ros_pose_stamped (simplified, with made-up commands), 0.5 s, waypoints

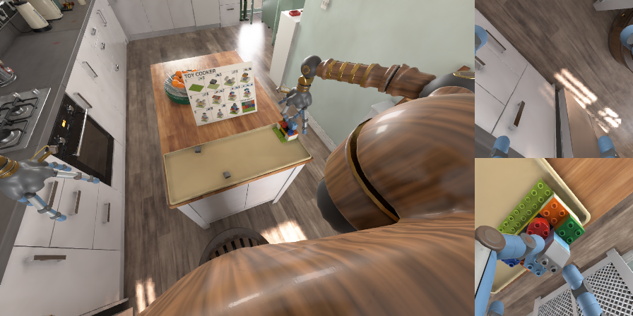R 582 -593 118, -1 0 -100, -4 -100 0, 40, tips 0 -29 177, 130 0 171, 0 30 178, -123 0 174. L 579 503 163, 0 0 -100, 0 -100 0, 195, tips 0 110 179, 110 0 179, 0 -110 179, -110 0 179. Camera 98 -29 764, 48 -22 -85, -42 -91 0
right_pose: {position: {x: 0.5819, y: -0.5925, z: 0.1178}, orientation: {x: -1.000, y: 0.019, z: 0.004, w: 0.000}}
right_gripper: {position: 0.0398}
right_thumb: {thumb_x: 0.0000, thumb_y: -0.0294, thumb_z: 0.1772}
right_index: {index_x: 0.1295, index_y: 0.0003, index_z: 0.1708}
right_middle: {middle_x: -0.0005, middle_y: 0.0299, middle_z: 0.1777}
right_ring: {ring_x: -0.1230, ring_y: -0.0001, ring_z: 0.1740}
left_pose: {position: {x: 0.5791, y: 0.5025, z: 0.1632}, orientation: {x: -1.000, y: 0.000, z: 0.001, w: 0.001}}
left_gripper: {position: 0.1954}
left_thumb: {thumb_x: 0.0000, thumb_y: 0.1097, thumb_z: 0.1788}
left_index: {index_x: 0.1097, index_y: 0.0000, index_z: 0.1788}
left_middle: {middle_x: 0.0000, middle_y: -0.1097, middle_z: 0.1789}
left_ring: {ring_x: -0.1098, ring_y: 0.0000, ring_z: 0.1788}

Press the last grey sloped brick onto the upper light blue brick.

right_pose: {position: {x: 0.5807, y: -0.5923, z: 0.1228}, orientation: {x: -1.000, y: 0.019, z: -0.002, w: -0.003}}
right_gripper: {position: 0.0519}
right_thumb: {thumb_x: 0.0000, thumb_y: -0.0362, thumb_z: 0.1779}
right_index: {index_x: 0.1434, index_y: 0.0002, index_z: 0.1602}
right_middle: {middle_x: -0.0005, middle_y: 0.0367, middle_z: 0.1785}
right_ring: {ring_x: -0.1448, ring_y: -0.0001, ring_z: 0.1582}
left_pose: {position: {x: 0.5790, y: 0.5027, z: 0.1627}, orientation: {x: -1.000, y: 0.000, z: 0.001, w: 0.000}}
